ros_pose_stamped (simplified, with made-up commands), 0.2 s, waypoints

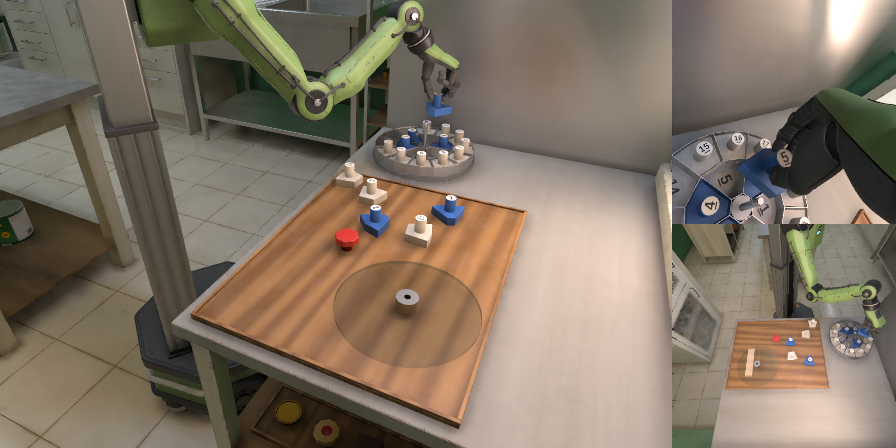R 614 -249 167, 0 -2 -100, 96 -27 1, 15, tips 15 31 124, 24 61 125, 6 62 125, -10 42 56. Base. Camera -134 -1204 568, 36 75 -56, 90 -44 -1
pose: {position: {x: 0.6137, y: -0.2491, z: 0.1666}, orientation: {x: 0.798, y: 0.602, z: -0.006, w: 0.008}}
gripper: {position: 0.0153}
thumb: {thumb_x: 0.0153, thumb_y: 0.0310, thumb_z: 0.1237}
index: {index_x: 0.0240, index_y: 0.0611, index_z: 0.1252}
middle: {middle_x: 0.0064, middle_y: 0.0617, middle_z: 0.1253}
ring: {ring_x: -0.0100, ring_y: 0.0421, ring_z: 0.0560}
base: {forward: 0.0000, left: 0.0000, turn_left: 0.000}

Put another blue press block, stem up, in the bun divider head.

pose: {position: {x: 0.6198, y: -0.2327, z: 0.1565}, orientation: {x: 0.784, y: 0.621, z: 0.001, w: 0.009}}
gripper: {position: 0.0003}
thumb: {thumb_x: 0.0162, thumb_y: 0.0454, thumb_z: 0.1194}
index: {index_x: 0.0220, index_y: 0.0542, index_z: 0.1226}
middle: {middle_x: 0.0059, middle_y: 0.0546, middle_z: 0.1225}
ring: {ring_x: -0.0099, ring_y: 0.0413, ring_z: 0.0565}
